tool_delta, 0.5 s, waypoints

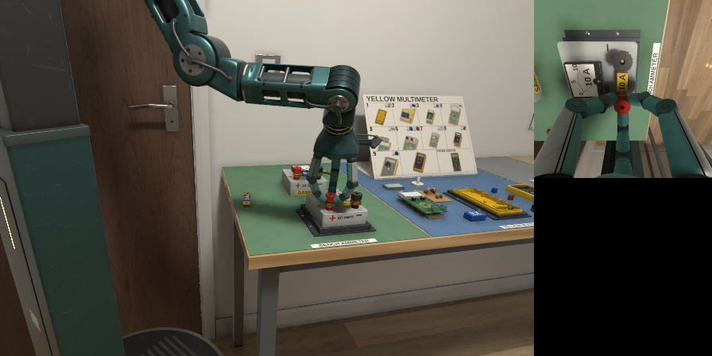R 151 268 637, 0 100 0, -29 0 -96, 19, tips 0 -19 152, 15 9 152, -16 9 152. Base. Camera 352, 1 34 94, 100 -3 0

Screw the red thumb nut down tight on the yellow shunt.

R500500499500500614501t500499500i501500500m499500500 B500500500
